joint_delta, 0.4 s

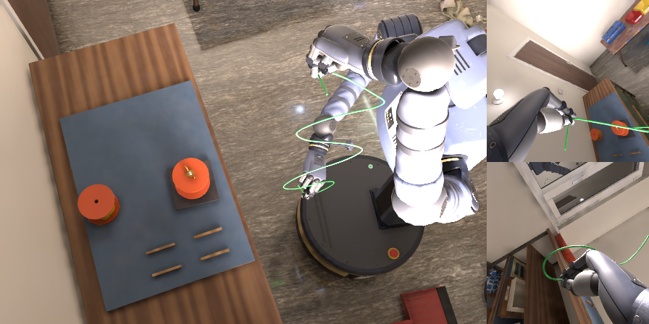R joints -10 25 -41 119 57 -25 -68, 333 56 829, 47 49 -73, 6 81 58, 0, tips 16 44 125, 24 51 126, 8 47 126, -10 43 56, -22 42 51. L joints 143 14 -53 47 102 -106 -16, 409 68 1597, 38 -3 -93, -35 92 -18, 0, tips 16 -44 125, 24 -51 126, 7 -48 126, -10 -43 56, -22 -42 51. Torso joints 714. Base. Camera 620 506 2355, -7 -36 -93, -99 15 1

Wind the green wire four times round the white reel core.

R472517508500519551494500t501523491i497489496m497489494r500500500l501499501 L501530510530491508482500t502475490i496514495m498512493r500500500l501501500 B500500500
